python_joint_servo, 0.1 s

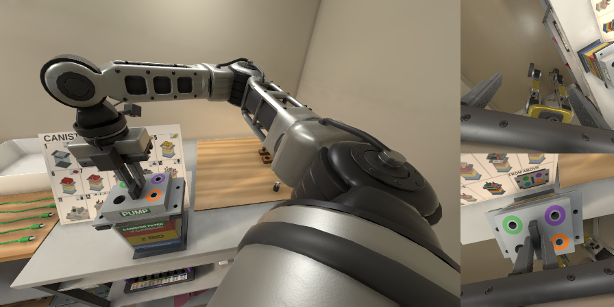R joints 98 40 -85 110 100 -98 116, 399 -133 244, 0 0 -100, -70 -71 0, 14. L joints 148 40 -115 101 134 -98 54, 362 178 417, 0 0 -100, 0 -100 0, 110. Torso joints 469. Base. Head -54 38. Camera 91 -70 505, 46 -64 -61, -81 -59 0
right.servo_j([1.718, 0.689, -1.476, 1.922, 1.738, -1.711, 2.026])
right.gripper.move(0.014)
left.servo_j([2.585, 0.698, -2.013, 1.760, 2.342, -1.709, 0.943])
left.gripper.move(0.110)
torso.move(0.469)
base.move(0.000, 0.000, 0.000)
head.move(-0.943, 0.662)

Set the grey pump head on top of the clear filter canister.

right.servo_j([1.709, 0.694, -1.479, 1.931, 1.728, -1.705, 2.028])
right.gripper.move(0.000)
left.servo_j([2.586, 0.700, -2.013, 1.763, 2.342, -1.709, 0.944])
head.move(-0.942, 0.662)
